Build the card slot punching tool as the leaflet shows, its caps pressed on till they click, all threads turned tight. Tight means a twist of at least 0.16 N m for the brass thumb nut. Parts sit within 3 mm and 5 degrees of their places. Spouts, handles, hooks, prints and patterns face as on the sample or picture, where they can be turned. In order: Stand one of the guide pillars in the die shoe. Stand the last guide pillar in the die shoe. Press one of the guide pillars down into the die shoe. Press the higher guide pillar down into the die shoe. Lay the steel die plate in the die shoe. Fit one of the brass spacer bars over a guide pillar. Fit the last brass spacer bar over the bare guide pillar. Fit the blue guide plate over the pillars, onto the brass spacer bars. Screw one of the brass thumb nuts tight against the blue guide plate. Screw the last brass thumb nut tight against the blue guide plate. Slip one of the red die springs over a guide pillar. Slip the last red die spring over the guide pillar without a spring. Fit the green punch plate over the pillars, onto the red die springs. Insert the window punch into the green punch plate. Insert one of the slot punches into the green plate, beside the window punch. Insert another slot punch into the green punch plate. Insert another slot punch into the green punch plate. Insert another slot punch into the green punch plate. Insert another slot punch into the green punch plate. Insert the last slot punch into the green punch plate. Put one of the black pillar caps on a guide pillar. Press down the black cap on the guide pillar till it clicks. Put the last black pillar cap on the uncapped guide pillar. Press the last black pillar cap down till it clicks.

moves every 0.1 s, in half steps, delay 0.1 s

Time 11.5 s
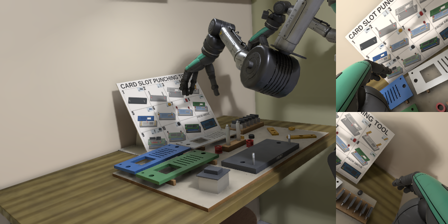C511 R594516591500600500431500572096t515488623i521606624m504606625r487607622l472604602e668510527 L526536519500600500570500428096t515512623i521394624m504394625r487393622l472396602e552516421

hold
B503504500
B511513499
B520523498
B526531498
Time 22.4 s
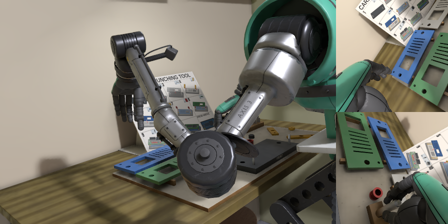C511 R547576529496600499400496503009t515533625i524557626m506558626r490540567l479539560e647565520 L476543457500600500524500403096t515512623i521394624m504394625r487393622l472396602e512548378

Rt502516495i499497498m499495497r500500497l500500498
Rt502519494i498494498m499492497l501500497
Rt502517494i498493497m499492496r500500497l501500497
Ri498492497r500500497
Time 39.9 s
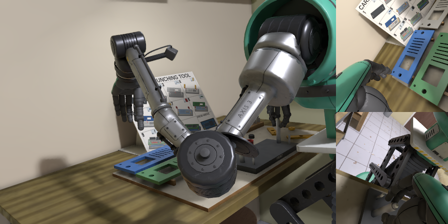C511 R591569524499600495548496412021t515529625i524564625m507565625r490541566l478539559e657528552 L476543457500600500524500403096t515512623i521394624m504394625r487393622l472396602e513548378

R500466500e500474510
R500478500e500482507
R500490500
hold
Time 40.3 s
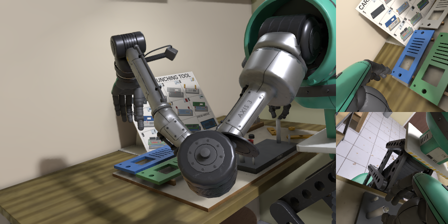C511 R591562524499600496548496412021t515529625i524564625m507565625r490541566l478539559e657523553 L476543457500600500524500403096t515512623i521394624m504394625r487393622l472396602e513548378

hold
hold
Rt503501500i500504501m500501500
Rt525513497i502522501m500512503r500499504l501500501
Rt545531486i503552492m500540504r499504529l500500513
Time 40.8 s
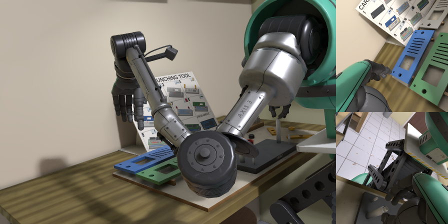C511 R591561524499600495548496412022t518529625i524567626m507565625r490541566l478539559e657523554 L476543457500600500524500403096t515512623i521394624m504394625r487393622l472396602e513548378

Rt546548470i503563479m499569490r495542553l493519539
Rt523555458i501550475m498565481r492595533l482560539
Rt497547462m498547474r494597500l479578512
Rt487529476i499510491l488562487
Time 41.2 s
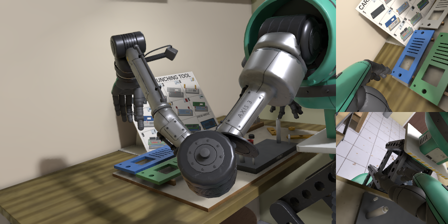C511 R591561524499600495548496412037t570584589i527635606m505639615r483607620l467577605e657523554 L476543457500600500524500403096t515512623i521394624m504394625r487393622l472396602e513548378

Rt493510491i500506493m499507493l497525486
Rt494503499m500503496r500506495l501508493
R501504498498500499500m500502497l501504496
R502510497492500497500m500501498r500501499
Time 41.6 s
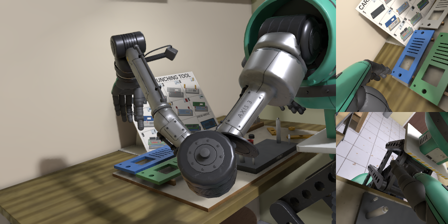C511 R591561524499600495548496412030t558603574i527643597m505653603r482645598l460620588e657523554 L476543457500600500524500403096t515512623i521394624m504394625r487393622l472396602e513548378

R506522495486500492500l500502498
R508534493480500487500
R509544492475500484500r500499500
R511548488473500483500r500499500
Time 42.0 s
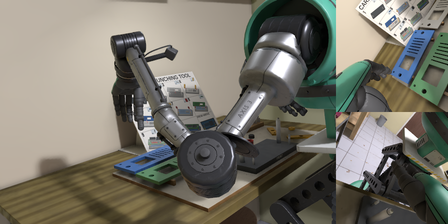C511 R592567522506598484547483414029t556604574i527643597m505653602r483642601l460623585e656526553 L476543457500600500524500403096t515512623i521394624m504394625r487393622l472396602e513548378

R511550488473498483500r500503496e486524492
R511548488473498483500e482516497
R510540490476500485500e484510498
R506528495484500491500r499504495
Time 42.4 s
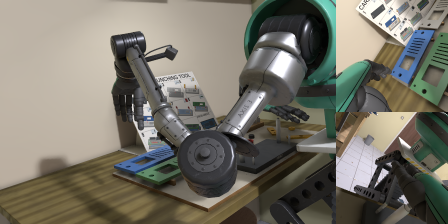C511 R595577519519591464544459420029t556604574i527643597m505653602r483641602l460623585e653531551 L476543457500600500524500403096t515512623i521394624m504394625r487393622l472396602e513548378

R504516498492500494500
hold
hold
hold
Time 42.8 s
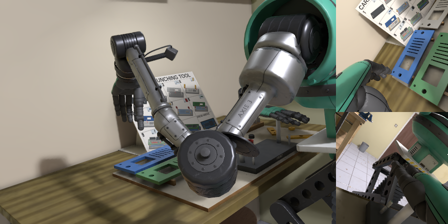C511 R596580518522588459542453423029t556604574i527643597m505653602r483642602l460623585e651533551 L476543457500600500524500403096t515512623i521394624m504394625r487393622l472396602e513548378

R500502500
R498506499
R498510499
R500510500
R500510500
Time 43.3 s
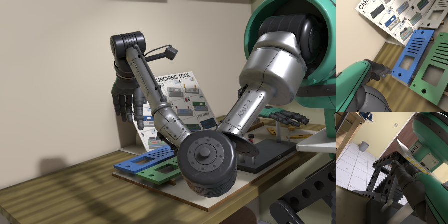C511 R595581518522588459542453422029t556604574i527643597m505653602r483642602l460623585e650533551 L476543457500600500524500403096t515512623i521394624m504394625r487393622l472396602e513548378

R500510500
R501512498
R501512498
R501512498
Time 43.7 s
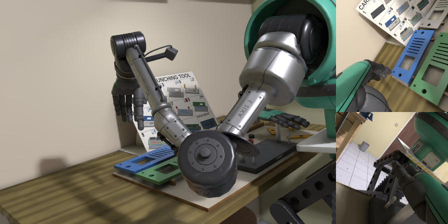C511 R595584518522589459543454422029t556604574i527643597m505653602r483642602l460623585e650534550 L476543457500600500524500403096t515512623i521394624m504394625r487393622l472396602e513548378

R503514500
R503516500
R503518500
R503520500
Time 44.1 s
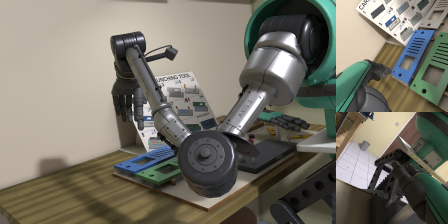C511 R595585518522589460543454422029t556604574i527643597m505653602r483642602l460623585e650534550 L476543457500600500524500403096t515512623i521394624m504394625r487393622l472396602e513548378

R503520500
R503522500
R503526500
R503530500
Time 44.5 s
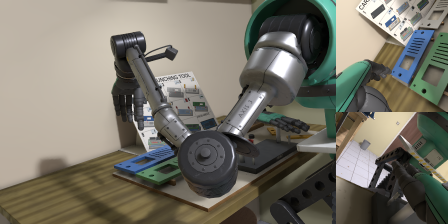C511 R595586518521589460543455422029t556604574i527643597m505653602r483642602l460623585e650535550 L476543456500600500524500403096t515512623i521394624m504394625r487393622l472396602e513548378

R506534499
R499500504500500500500
hold
hold
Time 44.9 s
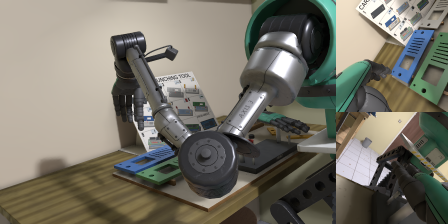C511 R595586519518591463545459421029t556604574i527643597m505653602r483642601l460623585e651534550 L476543456500600500524500403096t515512623i521394624m504394625r487393622l472396602e513548378

R501504498495500496500
hold
hold
R500488500
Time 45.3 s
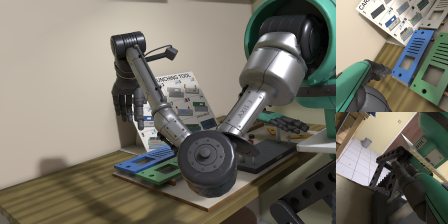C511 R595586518519590461544457421029t556604574i527643597m505653602r483642601l460623585e650535550 L476543457500600500524500403096t515512623i521394624m504394625r487393622l472396602e513548378

R496472495498502499500
R480462480498508499500
R460460463500514497500
R441474446500520497500
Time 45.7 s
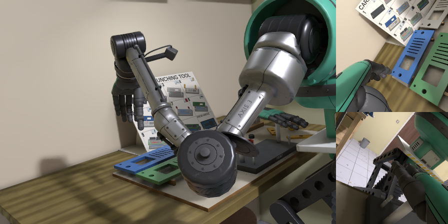C511 R593581517519590460542456421029t556604574i527643597m505653602r483642601l460623585e650534550 L476543457500600500524500403096t515512623i521394624m504394625r487393622l472396602e513548378

R430490436498522499500e464516495
R428500432498524499500e462518491
R428502432498526499500e463522490
R428502432497526500500e464524485
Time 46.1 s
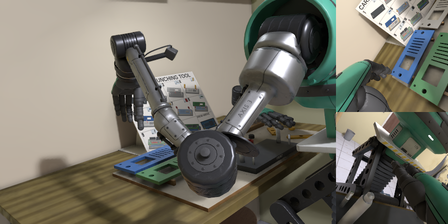C511 R577578502514589457526455415029t556604574i527643597m505653602r482642601l460623585e641538549 L476543457500600500524500403096t515512623i521394624m504394625r487393622l472396602e513548378

R428502432497526500500e464524485
R427500431497526500500e462522484
R428502432497526500500
R432502437499524502500 L500500500
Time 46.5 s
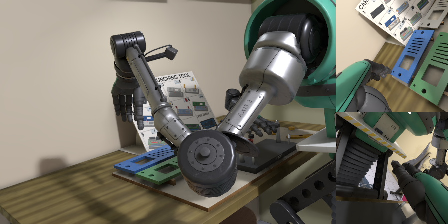C511 R561578488506588453510453412029t556604574i527643597m505653602r482642601l460623585e632543545 L476543457500600500524500403096t515512623i521394624m504394625r487393622l472396602e513548378

R440502443499522502500
R457506458499516502500
R476510475499510502500
R490510490
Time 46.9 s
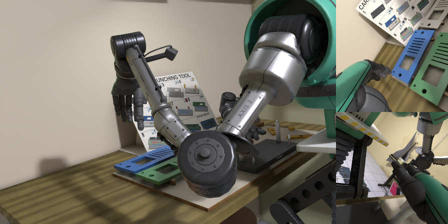C511 R551579478501588452498452412029t556604574i527643597m505653602r482642601l460623585e627546542 L476543457500600500524500403096t515512623i521394624m504394625r487393622l472396602e513548378

hold
hold
hold
R500502500
R500506500
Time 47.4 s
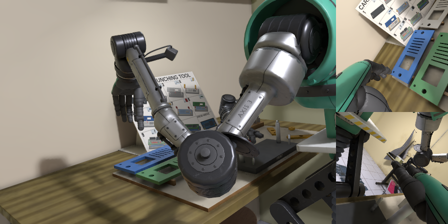C511 R549580476499588452497452412029t556604574i527643597m505653602r482642601l460623585e627547541 L476543457500600500524500403096t515512623i521394624m504394625r487393622l472396602e513548378

R500510500
R500512500503500500500
R500512500
R498510499
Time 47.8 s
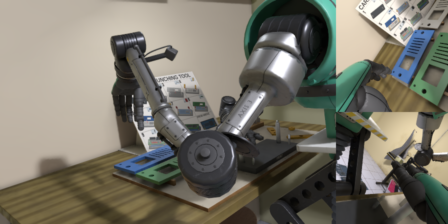C511 R549583476499588453497453412029t556604574i527643597m505653602r482642601l460623585e627548541 L476543457500600500524500403096t515512623i521394624m504394625r487393622l472396602e513548378

R501510498
R506510499
R510508500
R513510500
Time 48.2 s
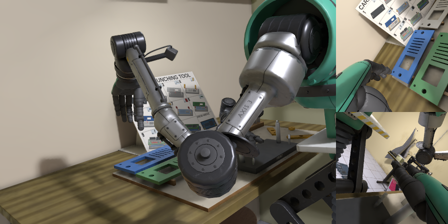C511 R549584476499588453497453412029t556604574i527643597m505653602r482642601l460623585e627548541 L476543457500600500524500403096t515512623i521394624m504394625r487393622l472396602e513548378

R508514499
R503518500
R502520501e500500497
R502522501e500500497
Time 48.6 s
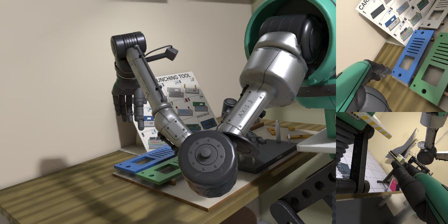C511 R551585476499589454497454411029t556604574i527643597m505653602r482642601l460623585e628548541 L476543457500600500524500403096t515512623i521394624m504394625r487393622l472396602e513548378

R502520501
R503524500
R503528500
R503532500497500498500
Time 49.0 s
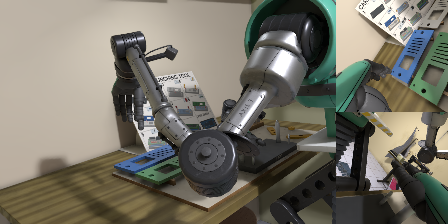C511 R550586476498589454498454411029t556604574i527643597m505653602r482642601l460623585e628548541 L476543457500600500524500403096t515512623i521394624m504394625r487393622l472396602e513548378

R503536502
R503540502
R499500502500500500500
R499500502498500499500
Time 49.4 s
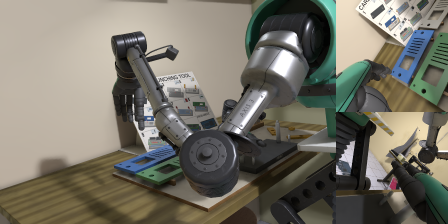C511 R550586476497590456498456410029t556604574i527643597m505653602r482642601l460623585e628547541 L476543456500600500524500403096t515512623i521394624m504394625r487393622l472396602e513548378

hold
hold
hold
hold
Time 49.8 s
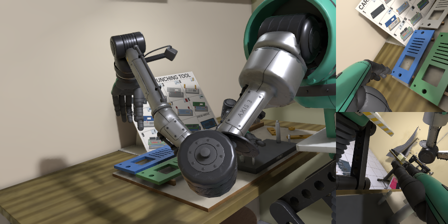C511 R550586476497589455498455411029t556604574i527643597m505653602r482642601l460623585e628548541 L476543457500600500524500403096t515512623i521394624m504394625r487393622l472396602e513548378

hold
Lr500502500
Li501500500m501500500r500520501l501508504
Li502500500r501551487l503537506
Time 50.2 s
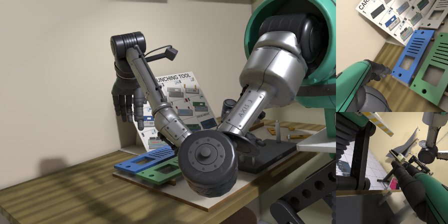C511 R550586476497589455498455411029t556604574i527643597m505653602r482642601l460623585e628548541 L476543457500600500524500403096t515512623i521394624m504394625r487395622l472396602e513548378

Li502500500m502500500r502562457l507561486
Lr502541448l506553460
Lr502514463l505526456
Lr501501487
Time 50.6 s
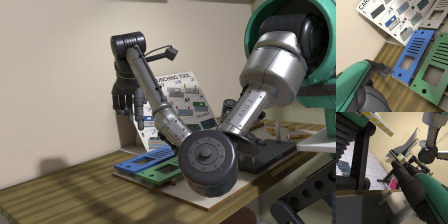C511 R550586476497589455498455411029t556604574i527643597m505653602r482642601l460623585e628548541 L476543457500600500524500403096t515512623i523394624m506394625r490460576l479461579e513548378

hold
R502500501 L500502503t500498501i500506501m500503500r500500496l500499495
R500486503 L506506515500504500500t500492501i500511501m500508500
R503468510500500500500 L516514532498512499500t500489501i501514501m500512500
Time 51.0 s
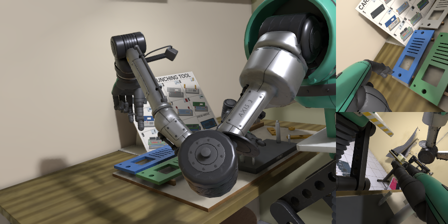C511 R550586476498589455498455411029t556604574i527643597m505653602r482642601l460623585e628548541 L476544457500600500524500403096t515511623i523399625m506396625r490460568l479461561e513548378

R514456538503500500500 L527524555497520500500t500488501i501512500m500512500
R526454566507502500500 L536532572497524500500t500488500i500511500m500512500
R533460587508502499500e544458535 L542536584497528500500t500489500i500504500m500510500
R537466595511502498500e543454532 L545538591498530499500t500495500i500503500m500505500
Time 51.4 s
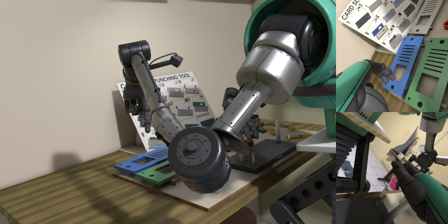C511 R554577486497591458497458409029t556604574i527643597m505653602r482642601l460623585e632544544 L482549469500600498509498400068t515496625i524415626m506411625r490460566l479461560e510547382

R537468597511502498500e544458528 L544540592498532499500m500501500e486514569
R537468597511502498500e541460523 L546540592498532499500t500493500i500505500m500503500r500500499l500500499
R537470597511502498500 L546540592497532500500t500499500i500501500m500502500r500499500
R536468599511502498500 L546538592499532502500t500495500i500503500m500504500
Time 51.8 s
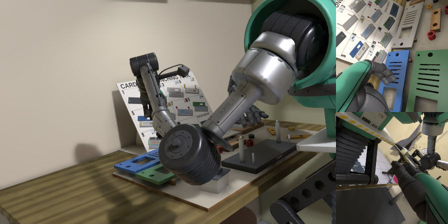C511 R562570507497594466496465406029t556604574i527643597m505653602r482642601l460623585e642535551 L491558489500600495486495401058t515489625i524418626m506416625r490460566l479461559e506549396

R536470599512500497500 L546538592499530502500t500501500i500498500m501500500r500500501
R536468596512500497500 L546538592499530502500t500501500m500499500l500500501
R536468596511502498500 L545540591499532502500i500498500m500499500
R537468597511502498500e523464509 L546540592499532502500
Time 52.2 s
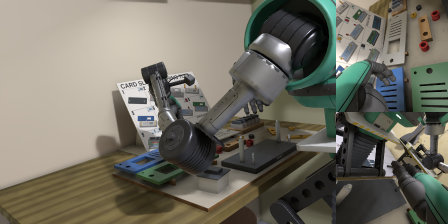C511 R570563528498596473495473404029t556604574i527643597m505653602r482642601l460623585e649528553 L501566508497600493464492407058t515489625i524416626m506416625r490460566l478461560e506551413

R537470597512502497500 L546540592499532502500
R536470596512502497500 L545538591499532502500
R536470596512502497500 L543536587499530502500
R537468597512502497500 L540532580499526502500
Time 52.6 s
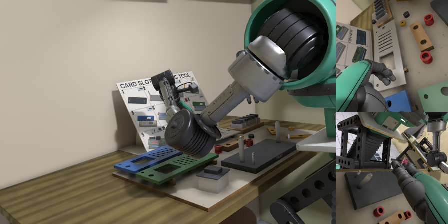C511 R578557549498598481493481402029t556604574i527643597m505653602r482642601l460623585e653521555 L510574527494599492443490418058t515490625i524416626m506416625r490460567l478461560e509549432

R537470597511502498500 L533526559500520500500
R536468596511502498500 L521516538502514501500
R536468596514502498500e491466508 L510508517
R534470595514500498500e486450512
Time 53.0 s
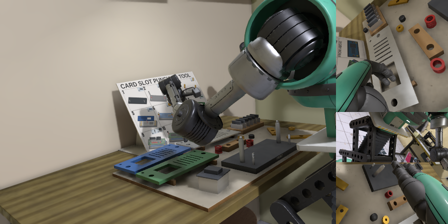C511 R586550570499599489491489401029t556604574i527643597m505653602r482642601l460623585e653517556 L516579538492599492433489427058t515490625i524416626m506416625r490460567l478461560e513545445

R534470592512500497500e482438511 L500500500
R531474585511502496500e478436509
R524478565510502497500e480446507
R515486544508500499500e485464504
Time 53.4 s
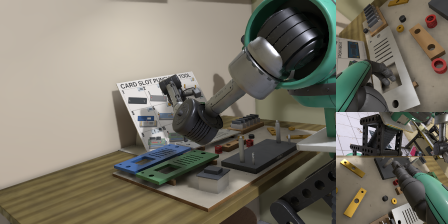C511 R593544589500600496489496401029t556604574i527643597m505653602r482642601l460623585e649505558 L516579538492599492433489427058t515490625i524416626m506416625r490460567l478461560e514545446

R507492520e494480501
hold
hold
hold
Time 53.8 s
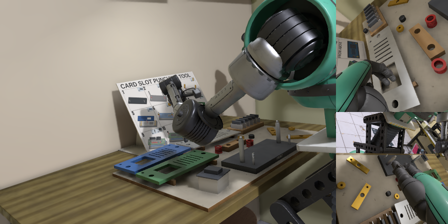C511 R594543593500600499490499401029t556604574i527643597m505653602r482642601l460623585e648500559 L516579538492599492433489427058t515490625i524416626m506416625r490460567l478461560e514545446

R500500500 L505498504496500502500
L511498508492500507500
L520498517486502512500
R500500500 L528500523484502515500
